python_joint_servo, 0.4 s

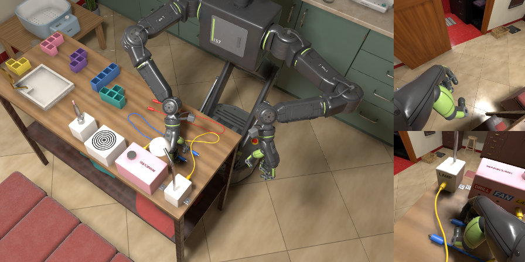R joints 91 13 -120 88 -133 35 -65, 530 73 12, -9 45 -89, 100 3 -9, 16, tips 17 25 107, 17 69 107, 7 43 74, -10 40 66, -21 39 59. L joints 93 70 -95 117 -127 87 -39, 498 369 150, 44 -23 -87, -16 -97 17, 21, tips 17 -22 106, 17 -72 107, 7 -43 75, -10 -40 66, -22 -39 59. Torso joints 381. Base. Camera 1119 494 1277, -48 -29 -83, -55 83 3
right.servo_j([1.589, 0.224, -2.102, 1.535, -2.316, 0.604, -1.133])
right.gripper.move(0.016)
right.move_thumb(0.017, 0.025, 0.107)
right.move_index(0.017, 0.069, 0.107)
right.move_middle(0.007, 0.043, 0.074)
right.move_ring(-0.010, 0.040, 0.066)
right.move_little(-0.021, 0.039, 0.059)
left.servo_j([1.628, 1.227, -1.661, 2.048, -2.222, 1.525, -0.682])
left.gripper.move(0.021)
left.move_thumb(0.017, -0.022, 0.106)
left.move_index(0.017, -0.072, 0.107)
left.move_middle(0.007, -0.043, 0.075)
left.move_ring(-0.010, -0.040, 0.066)
left.move_little(-0.022, -0.039, 0.059)
torso.move(0.381)
base.move(0.000, 0.000, 0.000)

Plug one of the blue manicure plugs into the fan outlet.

right.servo_j([1.540, 0.232, -2.060, 1.520, -2.341, 0.624, -1.162])
right.move_thumb(0.018, 0.025, 0.106)
right.move_little(-0.021, 0.040, 0.060)
left.servo_j([1.634, 1.228, -1.657, 2.048, -2.216, 1.531, -0.688])
left.move_thumb(0.016, -0.021, 0.107)
left.move_index(0.017, -0.073, 0.107)
left.move_ring(-0.010, -0.040, 0.065)
left.move_little(-0.021, -0.039, 0.060)
torso.move(0.378)
